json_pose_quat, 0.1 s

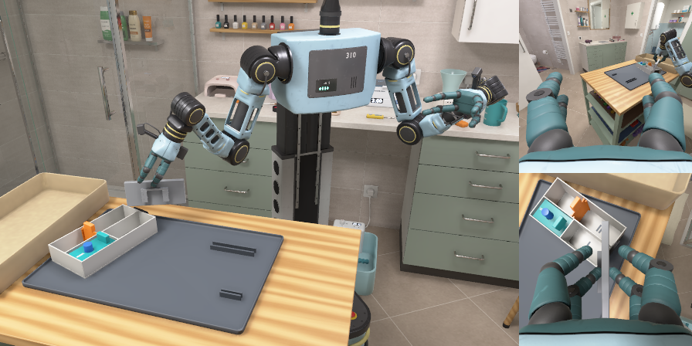R 182 -599 161, -11 -53 -84, -96 27 -4, 34, tips 19 -25 131, 19 25 131, -19 11 132, -19 -12 132. L 415 170 322, 32 -95 -7, -95 -32 0, 112, tips 19 66 131, 19 -66 131, -19 -66 131, -19 66 131. Base. Camera 1293 -687 687, -85 31 -43, 35 94 -1
{"right": {"position": [0.182, -0.599, 0.161], "rotation": [0.211, 0.575, -0.768, 0.187], "gripper": 0.034, "thumb": [0.019, -0.025, 0.131], "index": [0.019, 0.025, 0.131], "middle": [-0.019, 0.011, 0.132], "ring": [-0.019, -0.012, 0.132]}, "left": {"position": [0.415, 0.170, 0.322], "rotation": [0.398, 0.594, -0.427, 0.553], "gripper": 0.112, "thumb": [0.019, 0.066, 0.131], "index": [0.019, -0.066, 0.131], "middle": [-0.019, -0.066, 0.131], "ring": [-0.019, 0.066, 0.131]}, "base": [0.000, 0.000, 0.000]}

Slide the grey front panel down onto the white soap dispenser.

{"right": {"position": [0.155, -0.615, 0.153], "rotation": [0.245, 0.411, -0.867, 0.141], "gripper": 0.033, "middle": [-0.019, -0.005, 0.126], "ring": [-0.019, 0.004, 0.126]}, "left": {"position": [0.416, 0.171, 0.321]}}
